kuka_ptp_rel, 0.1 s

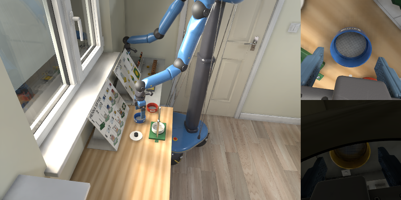R joints 25 20 57 0 -77 -9, 496 -407 75, 0 0 -100, -26 -97 0, 94. L joints 21 9 72 0 -81 -6, 458 357 75, 0 0 -100, 26 -97 0, 94. Torso joints 830. Base. Camera 597 1503 1076, -14 -78 -61, -99 15 4

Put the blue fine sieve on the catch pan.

R: PTP_REL {A1 0.01, A2 -0.06, A3 0.12, A4 0.00, A5 -0.04, A6 -0.01}
L: PTP_REL {A1 -0.08, A2 0.47, A3 -2.34, A4 -0.22, A5 2.01, A6 0.11}
